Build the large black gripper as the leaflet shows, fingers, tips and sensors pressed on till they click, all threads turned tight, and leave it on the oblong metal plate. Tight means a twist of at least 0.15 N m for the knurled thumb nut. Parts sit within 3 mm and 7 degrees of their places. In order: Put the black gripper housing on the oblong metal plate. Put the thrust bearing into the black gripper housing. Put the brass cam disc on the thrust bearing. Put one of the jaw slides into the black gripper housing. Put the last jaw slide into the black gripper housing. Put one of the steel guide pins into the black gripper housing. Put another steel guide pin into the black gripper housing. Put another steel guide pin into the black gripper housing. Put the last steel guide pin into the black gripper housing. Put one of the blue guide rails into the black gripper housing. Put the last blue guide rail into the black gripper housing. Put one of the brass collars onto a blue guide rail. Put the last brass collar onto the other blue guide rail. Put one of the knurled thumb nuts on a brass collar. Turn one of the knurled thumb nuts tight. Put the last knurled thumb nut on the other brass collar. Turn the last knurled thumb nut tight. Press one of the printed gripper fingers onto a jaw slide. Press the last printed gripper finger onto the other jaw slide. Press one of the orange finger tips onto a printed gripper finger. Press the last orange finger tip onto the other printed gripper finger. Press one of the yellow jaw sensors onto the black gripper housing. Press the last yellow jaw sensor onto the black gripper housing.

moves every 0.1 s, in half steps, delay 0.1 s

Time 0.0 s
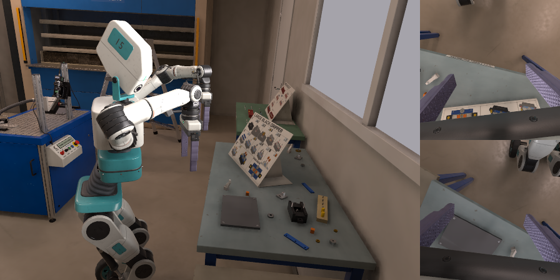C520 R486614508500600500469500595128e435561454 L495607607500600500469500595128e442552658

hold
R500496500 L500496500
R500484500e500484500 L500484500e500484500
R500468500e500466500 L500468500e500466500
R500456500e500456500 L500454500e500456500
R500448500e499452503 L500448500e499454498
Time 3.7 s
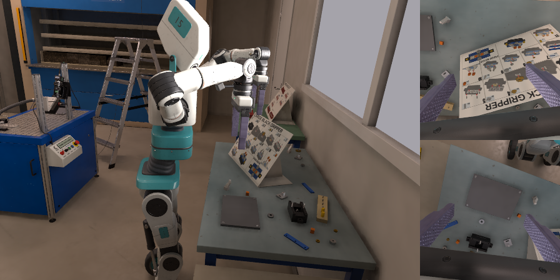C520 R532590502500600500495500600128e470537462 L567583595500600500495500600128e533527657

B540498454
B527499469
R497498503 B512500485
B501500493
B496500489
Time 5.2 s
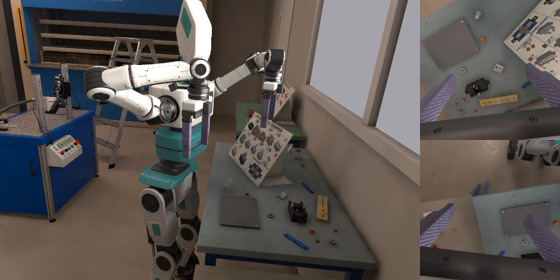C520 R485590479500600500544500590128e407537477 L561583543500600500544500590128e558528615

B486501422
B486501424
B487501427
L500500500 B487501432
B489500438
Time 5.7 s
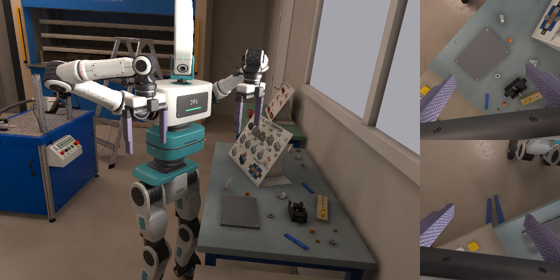C520 R441590482500600500570500571128e370537502 L533583520500600500570500571128e554527591

B490500445
L502500500 B491500452
B493501461
B495500471
R504500500 B497500481
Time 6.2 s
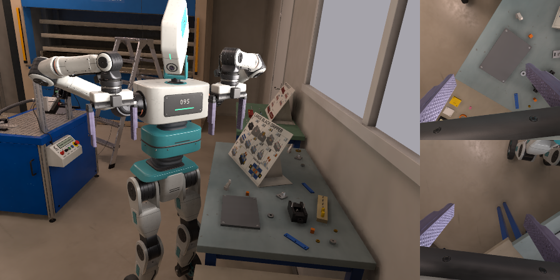C520 R420590489501600500581500559128e352537521 L517583512500600500581500559128e549527578

B498500491
L502500500
R502500500
hold
hold
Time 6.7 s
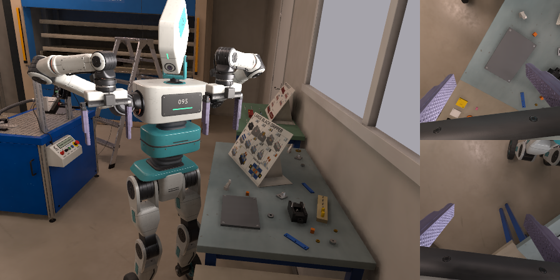C520 R417590491500600500582500557128e351537523 L515583511500600500582500557128e548527577

L500500500
hold
hold
E504500
E522502
E551504
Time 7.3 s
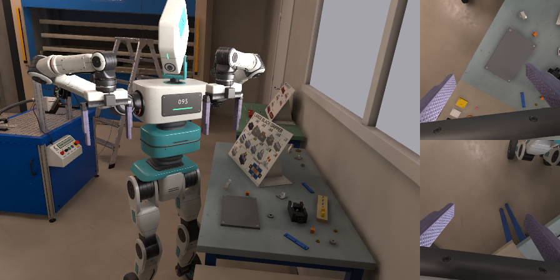C520 R417590490500600500582500557128e351537523 L515583511500600500582500557128e548527577

E585506
E615508
E636510
E646511
E645510
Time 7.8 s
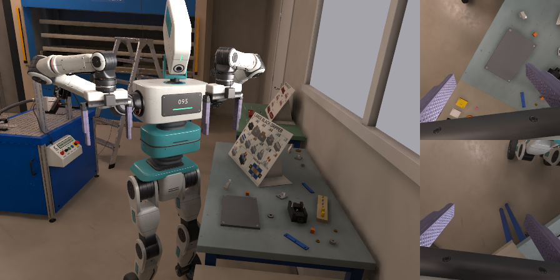C520 R417590490500600500582500557128e351537523 L515583511500600500582500557128e548527577

E632509
E609508
E576506
hold
hold
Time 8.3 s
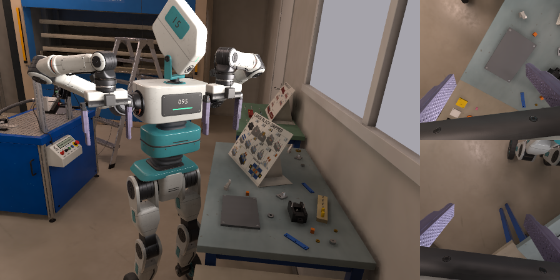C520 R417590490500600500582500557128e351537523 L515583511500600500582500557128e548527577

hold
hold
hold
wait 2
L518500499500484500460
L541500500500466500460
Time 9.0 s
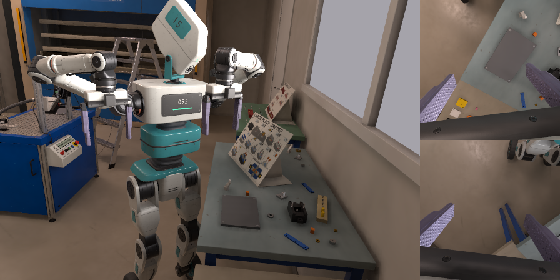C520 R417590490500600500582500557128e351537523 L516583511500600500579500561128e549527577

L568506499500444500460
L586518498500428500500
L595544498500420500473e536512524
L598572499500420500500e539520522
L596586500500420500500e539528517
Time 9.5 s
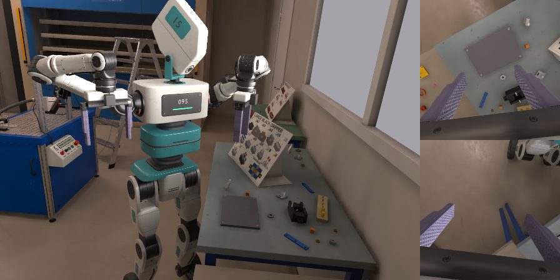C520 R417590490500600500582500557128e351537523 L539592510500600500525500597088e557531583

L595590498499420498500e536532512
L595592498499420498500e532534508
L595592498500420500500
L597592497500420500500
L597592497499420498500
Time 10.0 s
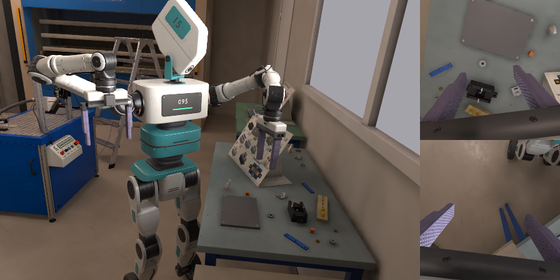C520 R417590490500600500582500557128e351537523 L565618510499600501450499587084e566541584

L595592498499420498500
L595592498499420498500e518566488
L595592498499420498500
L592588497499424498500
L574570498499438498500e498570480
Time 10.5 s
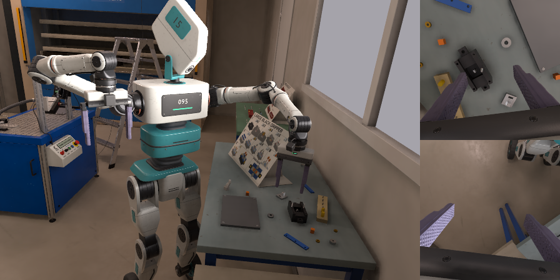C520 R417590490500600500582500557128e351537523 L593645509499600501403499522084e569560579

L549548498499458498500
L526524497499478498500
hold
hold
hold
